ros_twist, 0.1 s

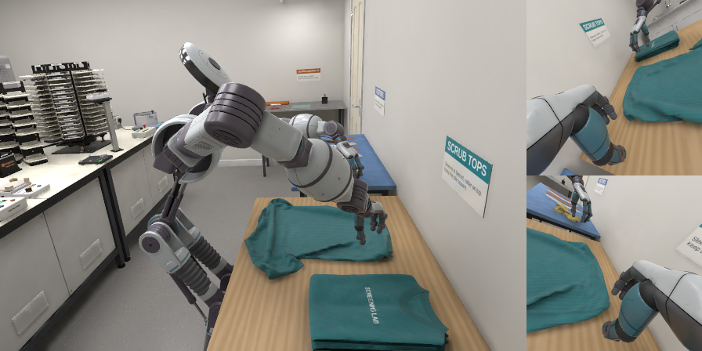R 695 -252 140, 9 13 -99, 64 75 16, 60, tips 21 18 153, 30 98 154, 6 98 154. L 699 313 143, 9 -15 -99, -56 81 -17, 60, tips 21 -18 153, 30 -98 154, 6 -98 155. Base. Camera 490 -1328 763, -13 93 -35, 99 11 -7

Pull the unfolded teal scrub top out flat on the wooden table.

right_twist: {linear: {x: 0.000, y: 0.002, z: -0.086}, angular: {x: 0.00, y: 0.00, z: 0.00}}
right_gripper: {position: 0.060}
right_thumb: {thumb_x: 0.000, thumb_y: 0.000, thumb_z: 0.000}
right_index: {index_x: 0.000, index_y: 0.000, index_z: 0.000}
right_middle: {middle_x: 0.000, middle_y: 0.000, middle_z: 0.000}
left_twist: {linear: {x: 0.000, y: 0.005, z: -0.086}, angular: {x: 0.00, y: 0.00, z: 0.00}}
left_gripper: {position: 0.060}
left_thumb: {thumb_x: 0.000, thumb_y: 0.000, thumb_z: 0.000}
left_index: {index_x: 0.000, index_y: 0.000, index_z: 0.000}
left_middle: {middle_x: 0.000, middle_y: 0.000, middle_z: 0.000}
cmd_vel: {linear: {x: 0.000, y: 0.000}, angular: {z: 0.00}}
